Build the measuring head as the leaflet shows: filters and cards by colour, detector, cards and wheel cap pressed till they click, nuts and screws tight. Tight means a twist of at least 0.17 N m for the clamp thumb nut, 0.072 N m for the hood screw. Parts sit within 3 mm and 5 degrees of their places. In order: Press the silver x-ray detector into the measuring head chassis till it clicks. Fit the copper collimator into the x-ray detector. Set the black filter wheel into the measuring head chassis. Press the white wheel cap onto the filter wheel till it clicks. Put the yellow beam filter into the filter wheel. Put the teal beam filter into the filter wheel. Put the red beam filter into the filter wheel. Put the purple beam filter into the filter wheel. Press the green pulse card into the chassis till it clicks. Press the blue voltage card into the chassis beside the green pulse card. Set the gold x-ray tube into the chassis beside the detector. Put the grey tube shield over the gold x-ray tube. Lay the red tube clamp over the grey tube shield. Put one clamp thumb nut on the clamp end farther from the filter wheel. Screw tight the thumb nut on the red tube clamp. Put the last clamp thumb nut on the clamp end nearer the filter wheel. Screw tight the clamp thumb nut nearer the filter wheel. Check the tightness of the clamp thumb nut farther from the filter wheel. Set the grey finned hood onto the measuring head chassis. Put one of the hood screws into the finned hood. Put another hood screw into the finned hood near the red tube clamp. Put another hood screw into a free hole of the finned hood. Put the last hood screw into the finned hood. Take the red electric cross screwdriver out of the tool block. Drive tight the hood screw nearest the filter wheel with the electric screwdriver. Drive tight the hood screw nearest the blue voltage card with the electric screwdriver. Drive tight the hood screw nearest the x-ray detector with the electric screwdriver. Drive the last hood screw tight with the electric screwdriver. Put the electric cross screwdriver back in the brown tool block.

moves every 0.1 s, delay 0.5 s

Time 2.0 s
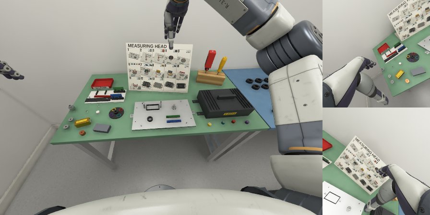C549 R508540377500600500492500600096t515488623i521606624m504606625r487607622l472604602e578530322 L385551315500600500508500400096t515512623i521394624m504394625r487393622l472396602e359553232 E495549

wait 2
Li501500500r500511501l500502501
Li502500500m501500500r500542494l502524507
Li502500500m502500500r502563467l506554496
Lr503550448l507560468
Ll505537455
Ll501510466
Ll500500486
Lr500499495l500499494
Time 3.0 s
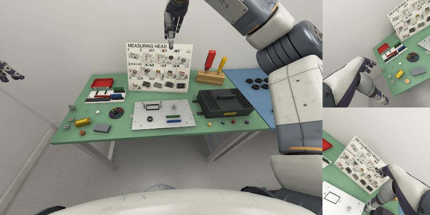C549 R508540377500600500492500600096t515488623i521606624m504606625r487607622l472604602e578530322 L385551315500600500508500400096t515512623i523395624m505394625r489451601l476439605e359553232 E495549

hold
Ri501500500r500489501l500498501 Lr500500498
Ri502500500m501500500r500458494l502476507 Lr500500499
Ri502500500m502500500r502437467l506446496
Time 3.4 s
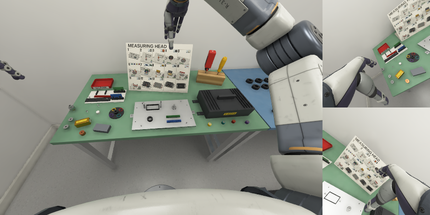C549 R508540377500600500492500600096t515488623i521606624m504606625r487607622l472604602e578530322 L385551315500600500508500400096t515512623i523394624m506394625r490461570l478462563e359553232 E495549

Rm502500500r503451448l507440468
Rl505463455
Rl501490466
Rl500500486
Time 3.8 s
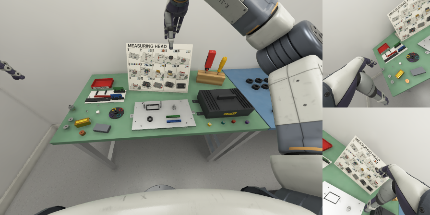C549 R508540377500600500492500600096t515488623i522605624m504606625r487589622l472597606e578530322 L385551315500600500508500400096t515512623i523394624m506394625r490460567l479461560e359553232 E495549

Rr500500495l500501494
hold
R499501499499500502500
R497502498498500504500
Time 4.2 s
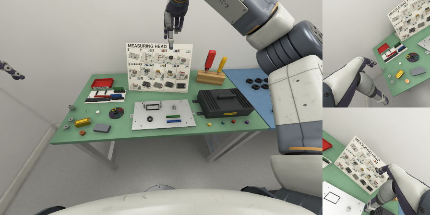C549 R508540377500600500492500600096t515488623i523606624m506606625r490540571l479538566e578530322 L385551315500600500508500400096t515512623i523394624m506394625r490460566l479461560e359553232 E495549

R495504497498499507500e506502499
R492505495497499510500e510501497
R491504493495499513500e510503498
R489504491493500517500e513505497
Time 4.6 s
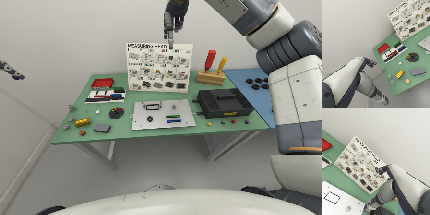C549 R508541377499600500492500600096t515488623i523606624m506606625r490540566l479539560e578530323 L385551315500600500508500400096t515512623i523394624m506394625r490460566l479461560e359553232 E495549

R487504489491500520500e516506496
R486503486489501522500e518507495
R485500483486502525500e518508495
R486496481484503527500e521509493
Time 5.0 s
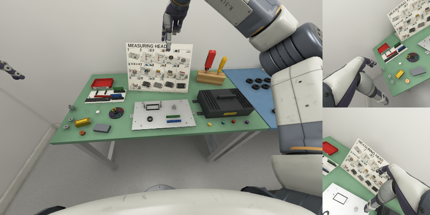C549 R503542374482598493490505599096t515488623i523606624m506606625r490540566l479539560e582531322 L385551315500600500508500400096t515512623i523394624m506394625r490460566l479461560e359553232 E495549

R488490479481504529500e522510492
R490485478478505531500e524510490
R493480479474506533500e526512488
R497474482470508535500e527512486
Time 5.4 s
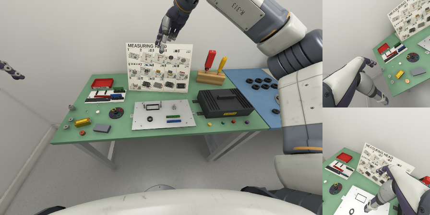C549 R496543367450584477488519597096t515488623i523606624m506606625r490540566l479539560e589534320 L385551315500600500508500400096t515512623i523394624m506394625r490460566l479461560e359553232 E495549

R503469485467510536500e526512485
R510466490464510536500e527513483
R518464497460511537500e527512481
R525465505457512537500e526513480
